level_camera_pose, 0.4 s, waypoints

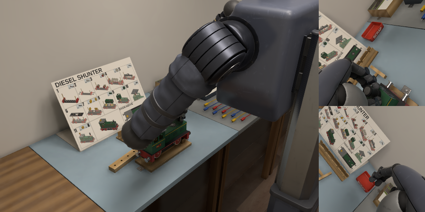R 183 442 1260, 0 100 0, -93 0 37, 78, tips 15 0 124, 24 93 126, 7 93 126, -10 40 66, -21 39 59. L 85 642 1083, 0 100 0, 39 0 -92, 11, tips 16 -33 125, 24 -60 125, 6 -59 126, -10 -40 63, -21 -39 57. Base. Camera 774, 0 48 88, 100 0 0
R546610565500600500407500537078t500500500i500500500m500500500r500500500l500500500 L521661521500600500539500408011t500500500i500500500m500500500r500500500l500500500 B500500500

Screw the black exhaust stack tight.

R546611565500600500407500536078t500499500r500500499 L520660521500600501471501404000t499487495i499506498m500507498r500500495l500499496
